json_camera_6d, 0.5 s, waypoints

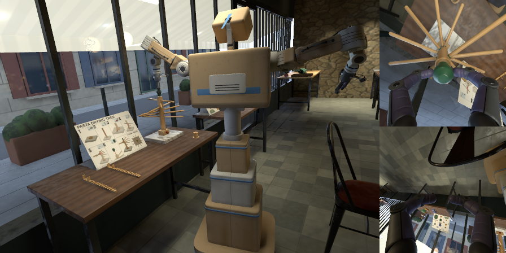R 878 -206 1328, 11 64 76, -78 53 -34, 23, tips 0 -20 130, 0 19 130. L -233 -256 1745, 9 96 28, 10 27 -96, 33, tips 0 26 130, 0 -24 131. Base. Camera 582, -8 -96 -28
{"right": {"position": [0.878, -0.206, 1.328], "rotation": [0.615, 0.555, -0.560, -0.781, 0.526, -0.337], "gripper": 0.023, "thumb": [0.000, -0.020, 0.130], "index": [0.000, 0.019, 0.130]}, "left": {"position": [-0.233, -0.256, 1.745], "rotation": [0.991, -0.111, 0.071, 0.099, 0.268, -0.958], "gripper": 0.033, "thumb": [0.000, 0.026, 0.130], "index": [0.000, -0.024, 0.131]}, "base": [0.000, 0.000, 0.000]}

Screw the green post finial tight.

{"right": {"position": [0.878, -0.206, 1.328], "rotation": [0.616, 0.557, -0.557, -0.781, 0.524, -0.340], "gripper": 0.023, "thumb": [0.000, -0.021, 0.130], "index": [0.000, 0.019, 0.131]}, "left": {"position": [-0.233, -0.256, 1.743], "rotation": [0.918, 0.030, -0.395, -0.387, 0.285, -0.877], "gripper": 0.015, "thumb": [0.000, 0.010, 0.123], "index": [0.000, 0.000, 0.119]}, "base": [0.000, 0.000, 0.000]}
